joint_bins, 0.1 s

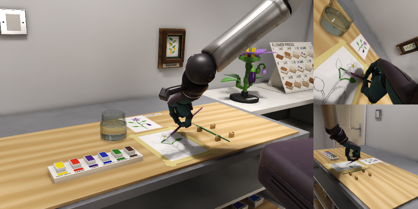R joints 9 49 56 116 71 -55 -90, 486 218 46, 11 -26 -96, 94 34 1, 0, tips 17 37 106, 19 53 109, 7 44 65, -10 42 58, -21 40 53. Torso joints 696. Base. Camera -306 469 359, 94 -20 -28, -19 -98 4

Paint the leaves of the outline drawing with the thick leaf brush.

127 129 128 126 129 128 127 1 128 128 128 128 128 128 128 128 128 128 128 128 128 128 128 128 128 128 128
